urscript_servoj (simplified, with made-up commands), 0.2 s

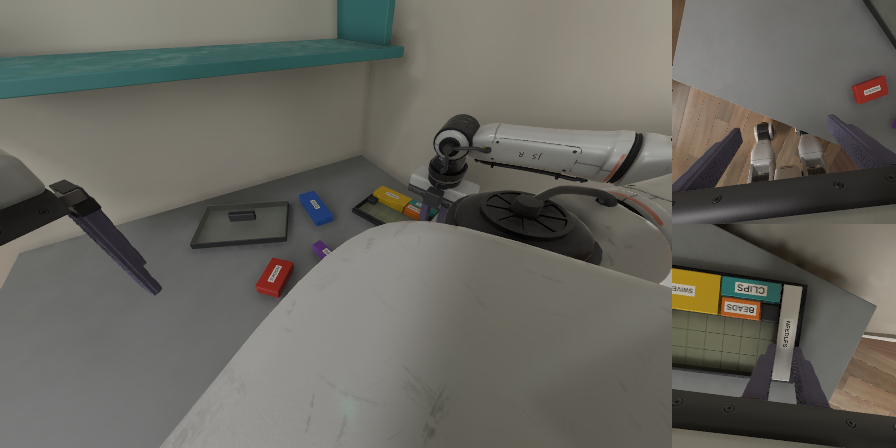R joints 85 140 -92 130 -100 84 95, 102 -572 35, -4 -17 -99, -97 25 0, 25. L joints 110 7 -79 90 -70 102 -92, 371 -34 225, 0 0 -100, 0 -100 0, 128. Torso joints 332. Base. Head -62 43. Camera 109 -73 456, 35 -65 -68, -88 -47 0
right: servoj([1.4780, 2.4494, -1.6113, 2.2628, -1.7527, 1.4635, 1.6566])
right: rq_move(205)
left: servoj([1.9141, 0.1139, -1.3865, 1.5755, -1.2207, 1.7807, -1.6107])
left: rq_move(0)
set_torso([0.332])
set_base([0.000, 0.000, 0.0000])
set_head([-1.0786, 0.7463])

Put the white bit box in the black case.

right: servoj([1.4775, 2.4495, -1.6129, 2.2645, -1.7556, 1.4618, 1.6587])
right: rq_move(175)
set_base([0.000, 0.000, -0.0001])
